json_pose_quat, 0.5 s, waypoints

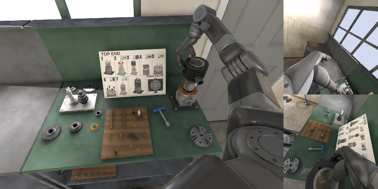R 415 -559 1088, -42 -10 -90, 60 71 -36, 24, tips 12 27 124, 19 65 125, 4 67 125, -12 64 122, -28 61 110. L 283 349 1432, 71 -55 -44, -63 -78 -3, 96, tips 15 12 123, 21 -106 124, 4 -106 125, -13 -107 122, -28 -104 102. Base. Head -34 45. Camera 60 -49 1472, 58 -39 -71, -55 -83 0
{"right": {"position": [0.415, -0.559, 1.088], "rotation": [0.179, -0.358, -0.908, 0.127], "gripper": 0.024, "thumb": [0.012, 0.027, 0.124], "index": [0.019, 0.065, 0.125], "middle": [0.004, 0.067, 0.125], "ring": [-0.012, 0.064, 0.122], "little": [-0.028, 0.061, 0.110]}, "left": {"position": [0.283, 0.349, 1.432], "rotation": [0.163, 0.797, -0.289, 0.505], "gripper": 0.096, "thumb": [0.015, 0.012, 0.123], "index": [0.021, -0.106, 0.124], "middle": [0.004, -0.106, 0.125], "ring": [-0.013, -0.107, 0.122], "little": [-0.028, -0.104, 0.102]}, "base": [0.000, 0.000, 0.000], "head": [-0.587, 0.791]}

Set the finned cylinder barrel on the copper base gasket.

{"right": {"position": [0.415, -0.558, 1.048], "rotation": [0.183, -0.358, -0.905, 0.138], "gripper": 0.009, "thumb": [0.020, 0.065, 0.106], "index": [0.020, 0.041, 0.116], "middle": [0.005, 0.053, 0.120], "ring": [-0.012, 0.057, 0.120]}, "left": {"rotation": [0.163, 0.796, -0.289, 0.506]}, "head": [-0.586, 0.791]}
